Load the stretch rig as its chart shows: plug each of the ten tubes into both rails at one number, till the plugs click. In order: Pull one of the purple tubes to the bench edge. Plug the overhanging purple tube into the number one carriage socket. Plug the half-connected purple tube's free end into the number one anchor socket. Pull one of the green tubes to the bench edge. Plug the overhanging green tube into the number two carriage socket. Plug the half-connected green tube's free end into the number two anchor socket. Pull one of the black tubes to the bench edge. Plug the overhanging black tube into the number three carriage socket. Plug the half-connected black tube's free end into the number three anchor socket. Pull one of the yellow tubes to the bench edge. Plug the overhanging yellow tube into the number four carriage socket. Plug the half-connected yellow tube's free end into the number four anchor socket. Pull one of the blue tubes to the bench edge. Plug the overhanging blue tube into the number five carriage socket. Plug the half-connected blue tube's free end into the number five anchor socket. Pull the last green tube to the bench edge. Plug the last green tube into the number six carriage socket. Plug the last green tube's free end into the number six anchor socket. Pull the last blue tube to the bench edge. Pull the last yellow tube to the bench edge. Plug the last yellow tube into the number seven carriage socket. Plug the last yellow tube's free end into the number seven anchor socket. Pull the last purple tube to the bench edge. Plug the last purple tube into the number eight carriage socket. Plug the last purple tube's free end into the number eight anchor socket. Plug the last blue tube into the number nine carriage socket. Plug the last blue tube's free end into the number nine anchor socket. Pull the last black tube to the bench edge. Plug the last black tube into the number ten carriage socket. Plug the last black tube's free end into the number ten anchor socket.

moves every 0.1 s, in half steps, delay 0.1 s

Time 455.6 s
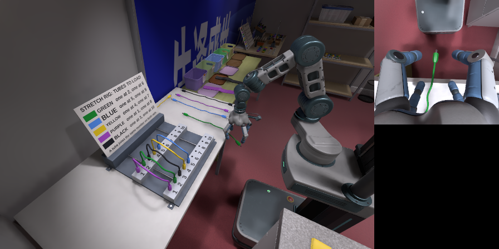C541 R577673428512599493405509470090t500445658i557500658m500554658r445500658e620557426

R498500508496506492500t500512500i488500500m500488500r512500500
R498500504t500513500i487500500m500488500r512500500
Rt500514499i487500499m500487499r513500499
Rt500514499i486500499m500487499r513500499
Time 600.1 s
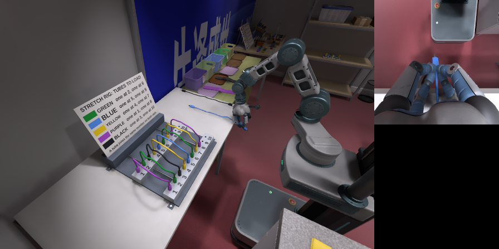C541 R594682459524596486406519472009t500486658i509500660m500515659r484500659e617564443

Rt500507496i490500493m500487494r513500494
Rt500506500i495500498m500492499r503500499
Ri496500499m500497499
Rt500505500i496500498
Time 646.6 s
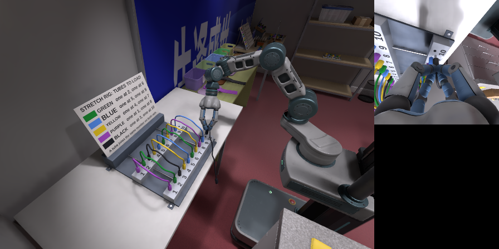C541 R532650418492586450560464428004t500490657i510500658m500513660r486500660e596567438

hold
R500500500
hold
R500506502
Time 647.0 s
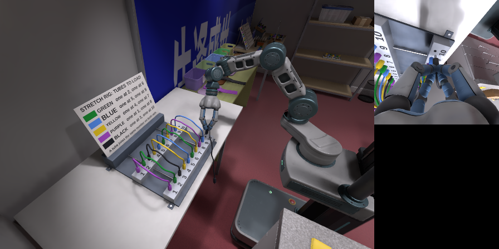C541 R532650418492586450560464428004t500490657i510500658m500513660r486500660e596566438

R500516508
R498522506
R498520498
R498514494
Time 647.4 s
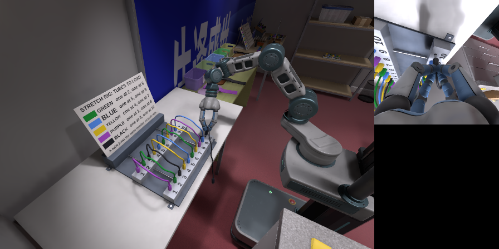C541 R532653419492586450560464428004t500490657i510500658m500513660r486500660e596568439

R496510502
R496514508
R498520508
R500528504
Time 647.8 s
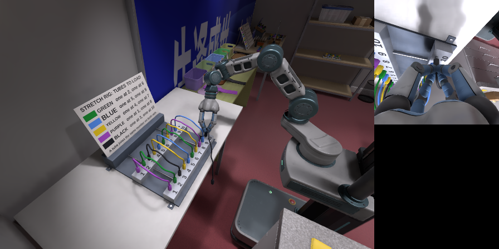C541 R531656420492586450560465428004t500490657i510500658m500513660r486500660e595569439

R500532504
R500530504
hold
hold
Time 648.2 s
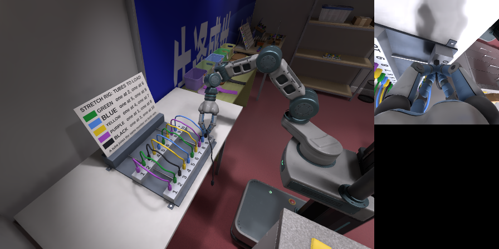C541 R531659420491586450561465429004t500490657i510500658m500513660r486500660e594571440

R500502500
R500486500502502498500
R500486500
hold
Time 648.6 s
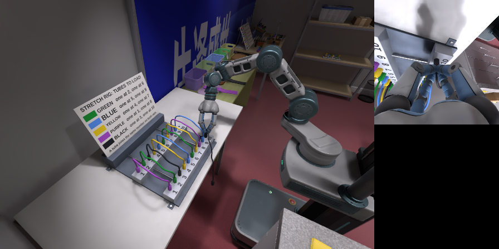C541 R531657420492587451560465428004t500490657i510500658m500513660r486500660e595570439

Rt500506497i490500494m500486492r516500492
Rt500507497i488500494m500484492r517500492
Rt500508496i487500493m500483491r518500491
Rt500505497i490500494m500486492r516500492
Rt500496499i500500497m500497495r504500495
R500496500t500487500i512500499m500509497r492500497
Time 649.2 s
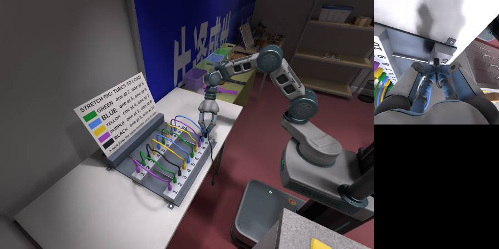C541 R531657420492587451560465428005t500489657i510500657m500513660r486500660e595569439

Rt500485501i516500500m500513498r488500498
Rm500513499r487500499
Rr492500500
Rt500498500m500503500r497500500
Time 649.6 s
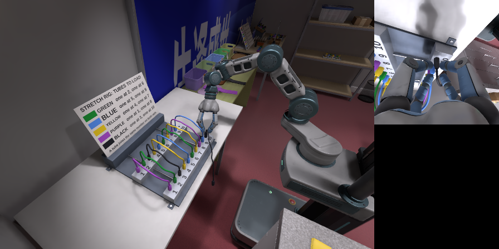C541 R531656420491587451560465428033t500474658i525500657m500527657r474500657e595569439

hold
Rm500499500
hold
R500498502
R502494508
R506486518
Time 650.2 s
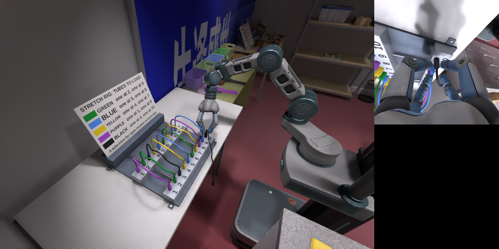C541 R531656420491587451560465428034t500474658i526500658m500527657r473500657e595569439

R512478528
R519474532
R527476530500504500500
R542486513500512500500
